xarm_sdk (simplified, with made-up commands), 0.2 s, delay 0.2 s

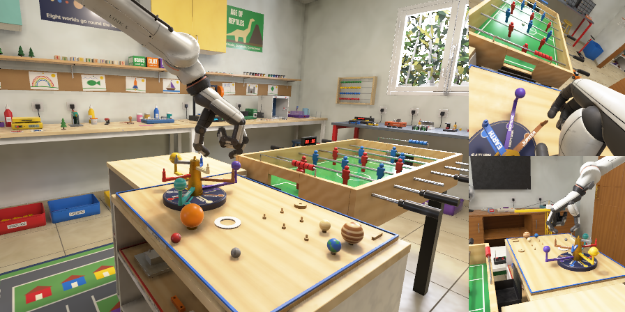R 710 0 929, -8 8 -99, 93 -34 -10, 34, tips 22 28 161, 22 105 163, 9 62 105, -14 57 93, -30 55 85. Base. Camera 292 -677 1101, 56 80 -21, 82 -57 2
arm.set_servo_cartesian([710.1, 0.3, 928.9, -174.2, -3.0, 69.6])
arm.set_gripper_position(212)
arm.move_thumb(21.6, 28.2, 161.0)
arm.move_index(22.1, 105.0, 162.9)
arm.move_middle(9.0, 61.9, 105.0)
arm.move_ring(-13.7, 57.3, 93.3)
arm.move_little(-30.3, 55.3, 84.8)
base.move(0.0, 0.0, 0.0)

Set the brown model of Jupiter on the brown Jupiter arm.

arm.set_servo_cartesian([745.9, -112.0, 909.1, -172.3, -2.2, 66.4])
arm.set_gripper_position(213)
arm.move_thumb(21.2, 28.2, 161.4)
arm.move_index(22.2, 104.9, 162.4)
arm.move_middle(9.0, 61.6, 104.4)
arm.move_ring(-13.8, 57.5, 93.1)
arm.move_little(-29.5, 55.4, 84.4)
base.move(0.1, -0.2, 0.0)
